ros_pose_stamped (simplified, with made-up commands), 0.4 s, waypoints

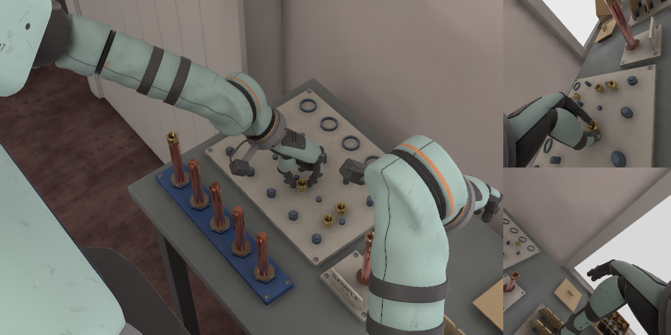R 449 -130 269, 0 0 -100, 100 0 0, 81, tips 13 -10 103, 18 89 104, 3 90 105. L 493 180 15, 0 0 -100, -83 56 0, 6, tips 13 -26 104, 13 -51 106, 5 -37 58. Base. Camera 2 -404 998, 35 52 -78, 80 -61 -4
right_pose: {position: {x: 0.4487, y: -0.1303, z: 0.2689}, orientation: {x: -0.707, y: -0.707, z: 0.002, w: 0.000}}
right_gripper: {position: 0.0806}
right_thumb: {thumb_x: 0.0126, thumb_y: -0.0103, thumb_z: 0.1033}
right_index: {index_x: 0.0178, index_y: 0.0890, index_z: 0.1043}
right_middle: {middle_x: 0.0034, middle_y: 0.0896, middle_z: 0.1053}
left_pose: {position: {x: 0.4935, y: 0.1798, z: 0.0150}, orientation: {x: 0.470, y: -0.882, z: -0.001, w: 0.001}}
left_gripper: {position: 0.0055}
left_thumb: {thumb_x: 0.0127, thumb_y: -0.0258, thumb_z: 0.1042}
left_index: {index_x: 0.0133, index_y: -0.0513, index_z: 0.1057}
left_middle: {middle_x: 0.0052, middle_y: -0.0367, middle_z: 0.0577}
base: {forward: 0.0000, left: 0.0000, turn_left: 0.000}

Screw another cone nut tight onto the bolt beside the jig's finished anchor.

right_pose: {position: {x: 0.4488, y: -0.1303, z: 0.2688}, orientation: {x: -0.707, y: -0.707, z: 0.001, w: 0.000}}
left_pose: {position: {x: 0.4881, y: 0.1829, z: 0.0335}, orientation: {x: 0.490, y: -0.872, z: -0.001, w: 0.002}}
left_gripper: {position: 0.0000}
left_thumb: {thumb_x: 0.0133, thumb_y: -0.0317, thumb_z: 0.1026}
left_index: {index_x: 0.0141, index_y: -0.0450, index_z: 0.1037}
left_middle: {middle_x: 0.0051, middle_y: -0.0366, middle_z: 0.0572}
